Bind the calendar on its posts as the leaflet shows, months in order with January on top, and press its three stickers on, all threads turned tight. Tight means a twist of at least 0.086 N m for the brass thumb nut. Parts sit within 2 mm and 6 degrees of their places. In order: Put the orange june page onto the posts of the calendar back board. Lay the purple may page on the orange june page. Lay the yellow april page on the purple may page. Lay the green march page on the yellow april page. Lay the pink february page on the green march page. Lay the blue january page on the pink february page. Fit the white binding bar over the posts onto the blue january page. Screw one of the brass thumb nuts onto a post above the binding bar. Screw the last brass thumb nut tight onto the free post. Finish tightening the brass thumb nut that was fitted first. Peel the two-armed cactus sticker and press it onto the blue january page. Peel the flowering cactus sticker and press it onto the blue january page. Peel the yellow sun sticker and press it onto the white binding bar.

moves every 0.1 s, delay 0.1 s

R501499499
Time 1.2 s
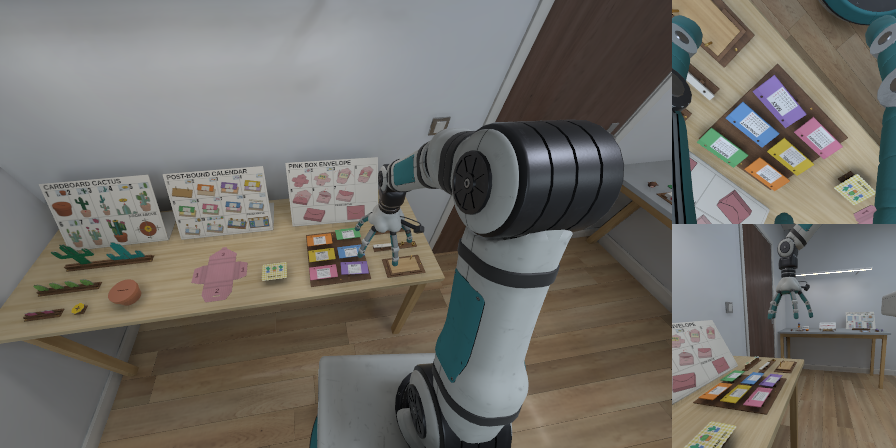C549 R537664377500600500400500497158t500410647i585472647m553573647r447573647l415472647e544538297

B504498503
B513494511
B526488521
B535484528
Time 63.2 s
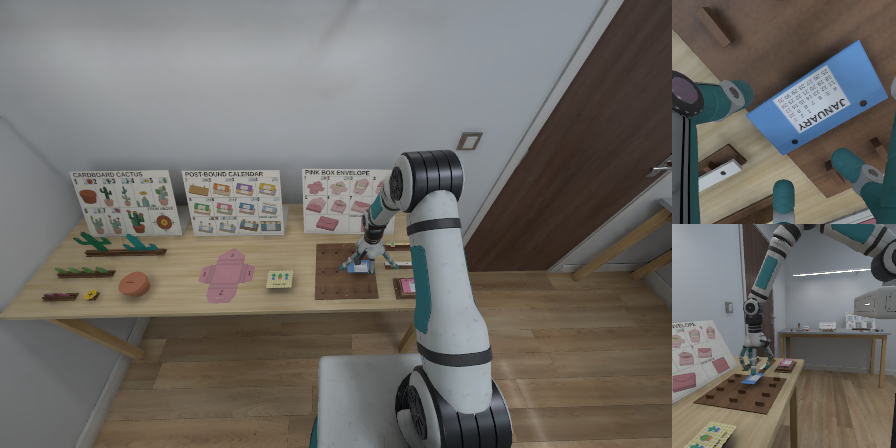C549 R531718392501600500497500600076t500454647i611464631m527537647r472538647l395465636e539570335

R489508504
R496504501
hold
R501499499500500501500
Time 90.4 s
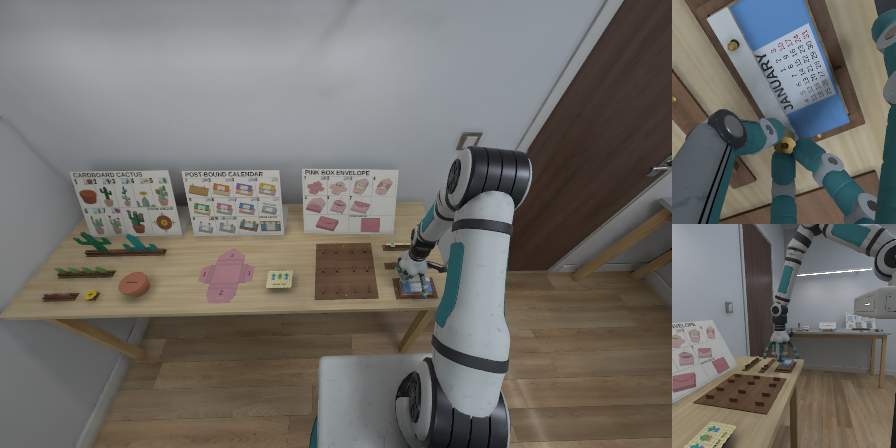C549 R570721376500600500402500479011t500487646i589471645m508512646r492511647l411471645e561566332

R500502499
R500502499
R500502499
hold
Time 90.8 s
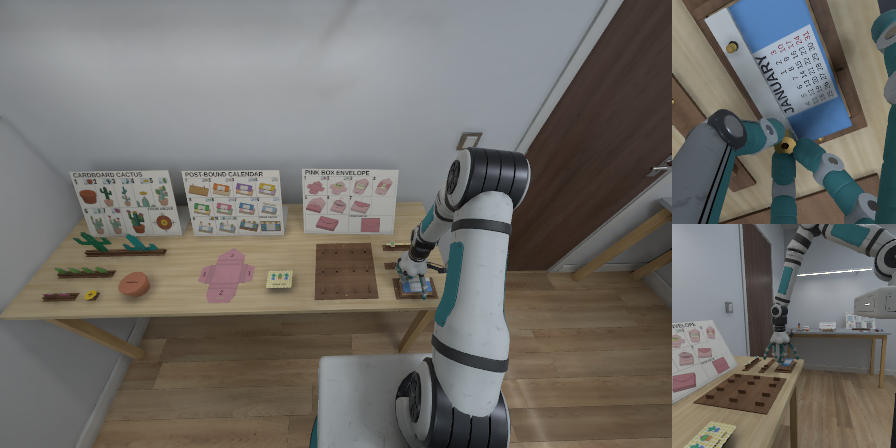C549 R570722376500600500402500480011t500487646i589471645m508512646r492511647l411471645e561567332

hold
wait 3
R501499498
hold
hold
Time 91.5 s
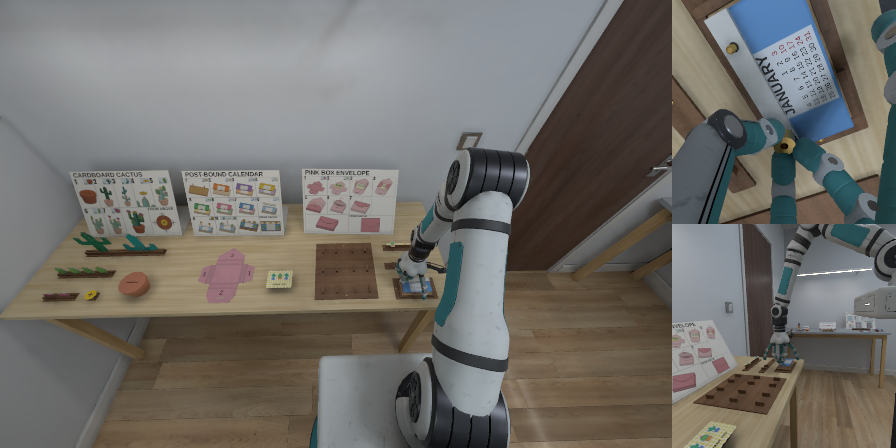C549 R570722376500600500402500479011t500487646i589471645m508512646r492511647l411471645e561567333

R500500498500521500500
R500500498500543500500t500508495m496494497r506494496
R500500498500552500500
R500499498500553500500
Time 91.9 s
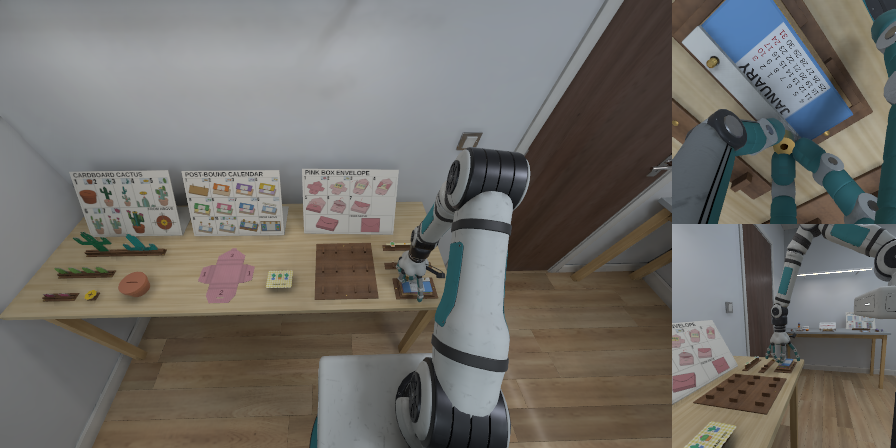C549 R570722376500600500400500510011t500487646i589471645m508512646r492511647l411471645e561567333

R500499498500554500500t500508496m496494497
R500500499500554500500
R500500499500553501500
R500499498500553501500
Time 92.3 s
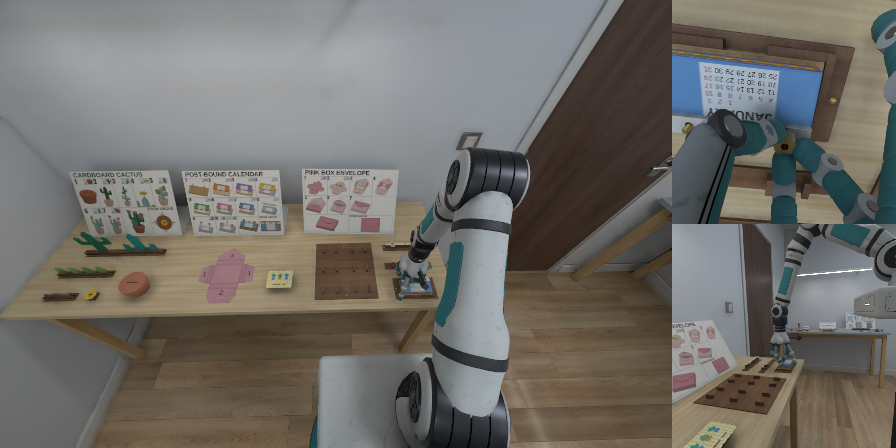C549 R570722376500600501437500578011t500487646i589471645m508512647r492511647l411471645e561567333

R500499498500553500500
R500500499499552500500
R500500499500552500500
R501499499500553500500
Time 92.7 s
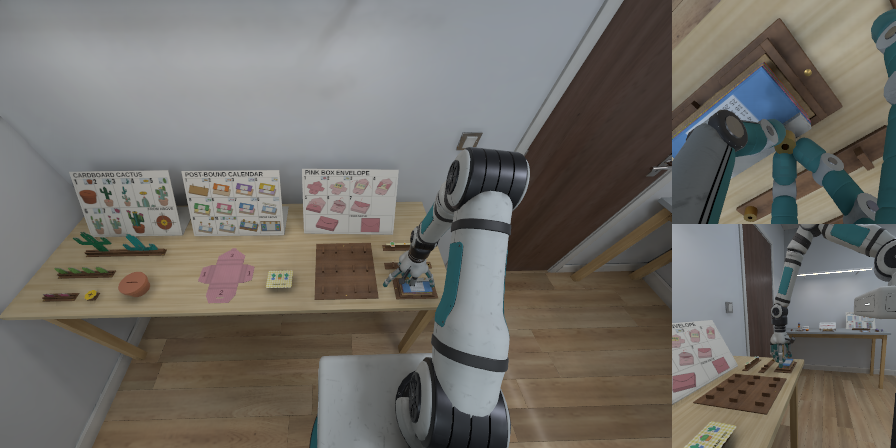C549 R570722376500600500510500599011t500488646i589471645m508512647r492512647l411471645e561567333

R500499499500553501500t500507496m494493496
R500499499500553501500
R501499499500553500500
R501499499500553500500
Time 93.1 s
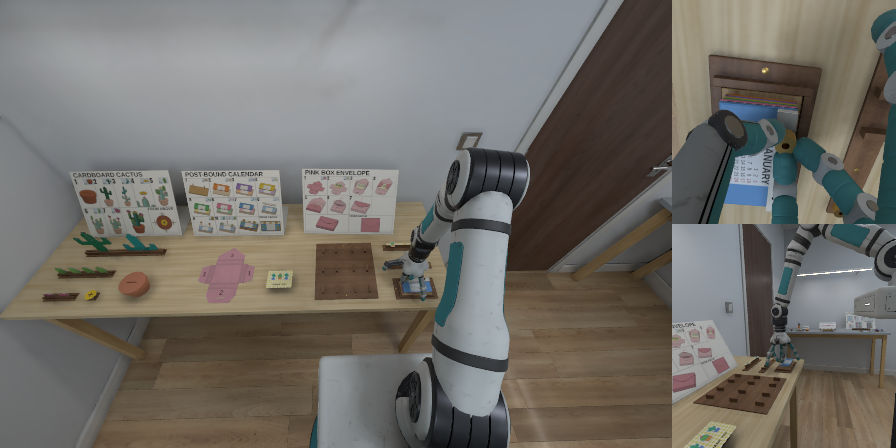C549 R570722376500600500578500563011t500487646i589471645m508512647r493511647l411471645e561567333

R500499499500553500500r503493496
R500499499500553500500
R500499499500553500500
R501500499500553500500
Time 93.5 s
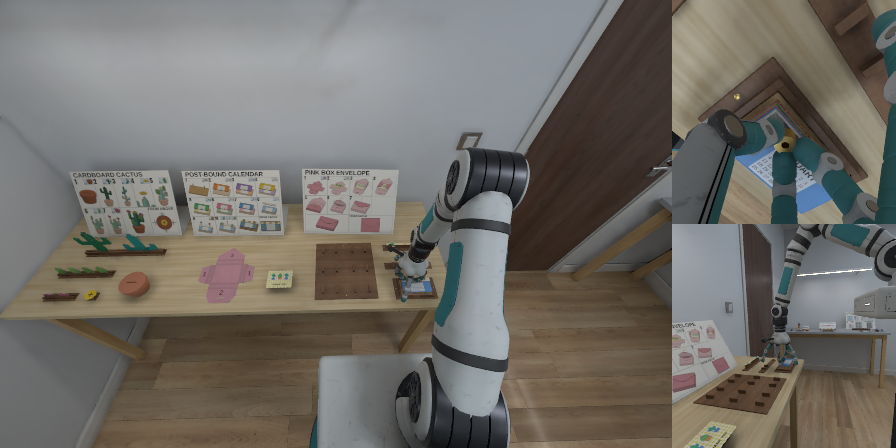C549 R570722376500600500599500489011t500487646i589471645m508512647r492510646l411471645e561567333

R501500498500553500500
R500499498500552500500
R500499498500552500500m495495496r504495497
R501499499500553500500
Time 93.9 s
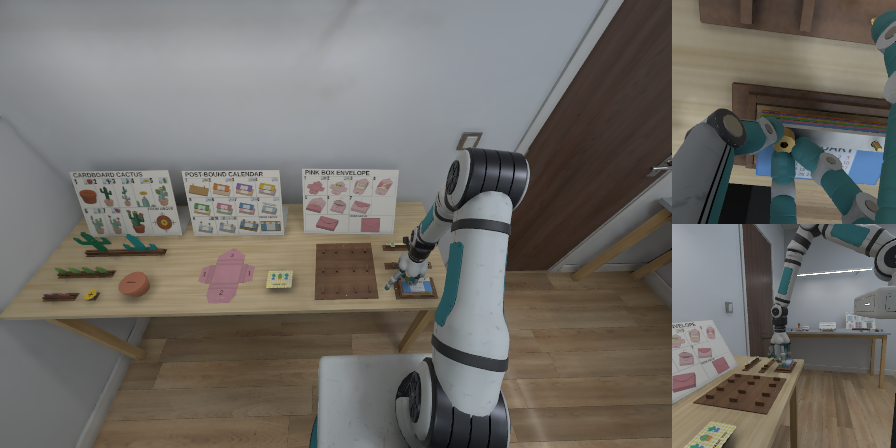C549 R570722375500600500563500422010t500486646i589471645m508511647r492510646l411471645e561568333

R501499499500552500500
R501500499500535500500
R500500498500514500500
R500499498500503500500
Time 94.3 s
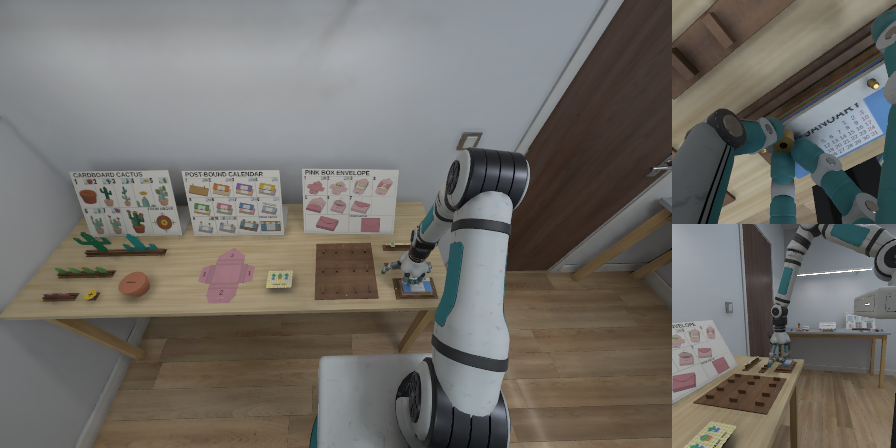C549 R570722376500600500500500400011t500486646i589471645m507511646r492510647l411471645e561568333

hold
Rt500508496m497495497r504496497
R501500499500498500500t500503498m499498499r502498499
R501500499500495500500t500499500m500501500r500501500
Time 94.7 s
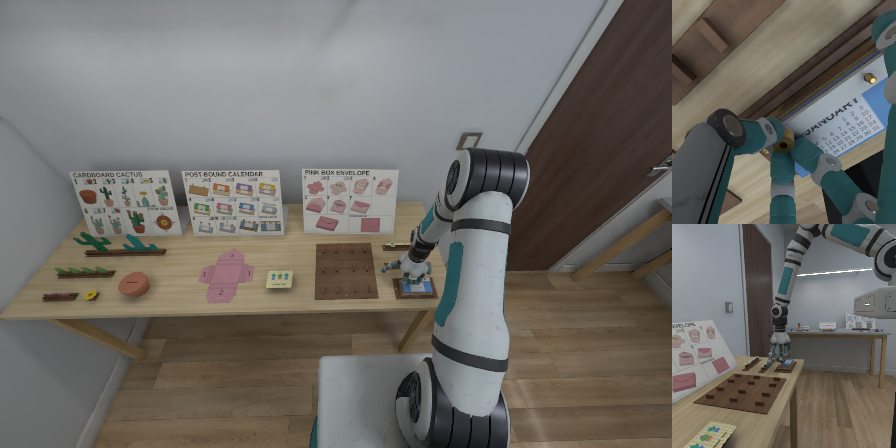C549 R570722375500600500496500400011t500486646i589471645m507511646r492510647l411471645e561567333

R500499499500479500500m500501500
R500499499500460500500t500499500r500501500
R500499499500450500500m501501500r499501500
R501499499500448500500t500498500i503499499m502502500r498503500l497499499
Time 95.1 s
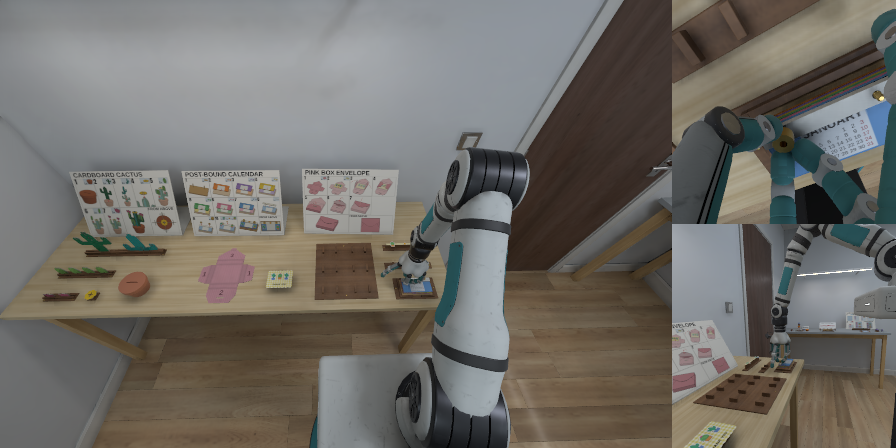C549 R570722376500600500527500404013t500484647i589471645m508512647r491511647l411471645e561568333

R501499499500447500500t500497499m503503500r498503500
R500499499500447500500
R500499499500447500500t500499500i510497495r499502500l491497494
R500500499500447500500i515495491l486496490
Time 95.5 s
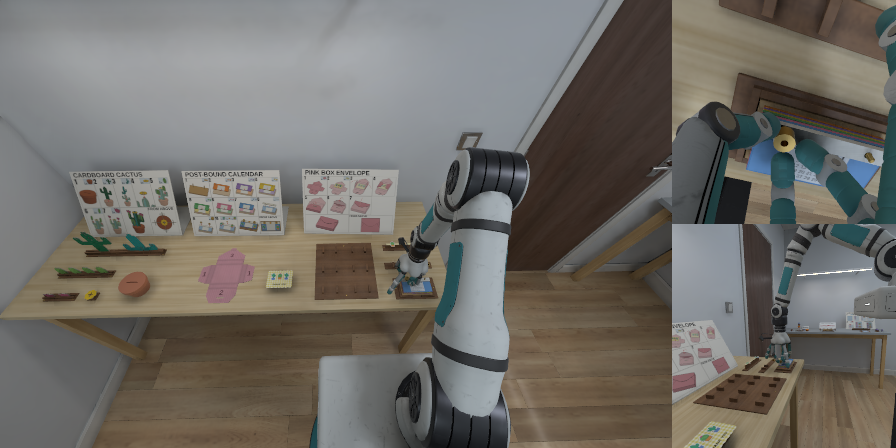C549 R570722375500600500587500451019t500481646i591470644m510515646r489513647l408470644e561567333

R501500499500448501500i515495490l485495489
R501499500500448501500i511497492r500501500l488496491
R501499500501447500500i508498493
R500499499501447500500i506498495l495498496
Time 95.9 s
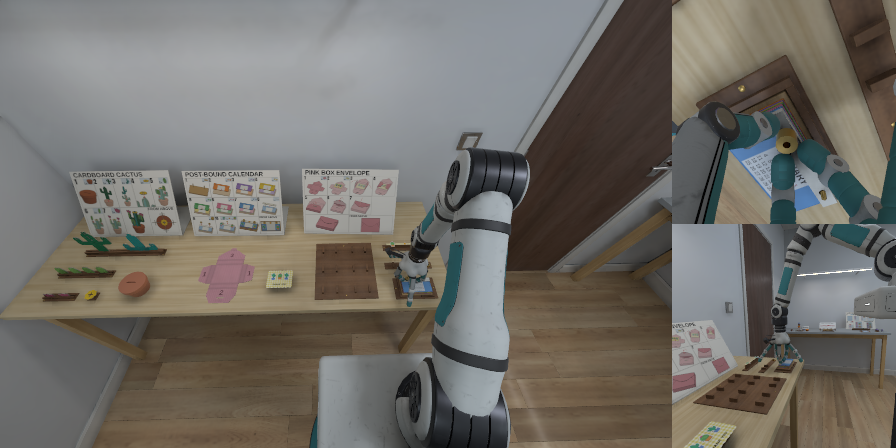C549 R570722375500600500596500526021t500481647i606465635m510515647r489514647l393465634e561568333

R500499499500447500500l497499497
R500499499500447500500
R500499499500448500500l499500499
R500499499500448500500
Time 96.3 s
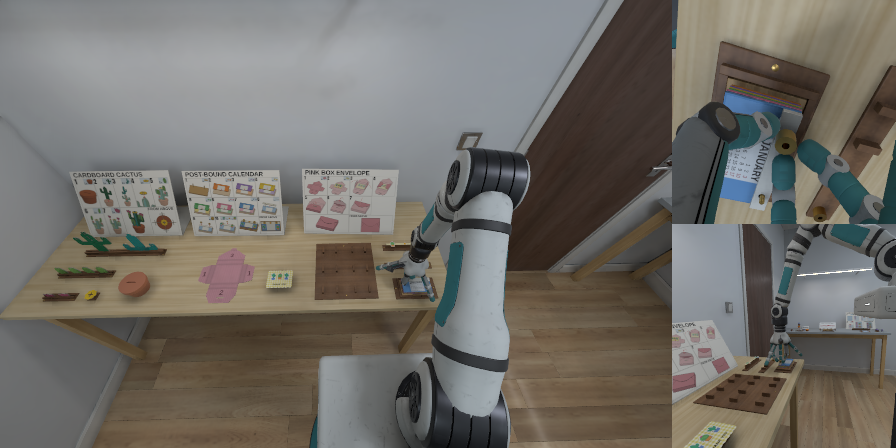C549 R570722376500600500549500587021t500481647i613463629m510515647r489515647l389464630e561567333

R501499499500447500500
R501500499500447500500
R500500499500447500500
R500499499500448500500
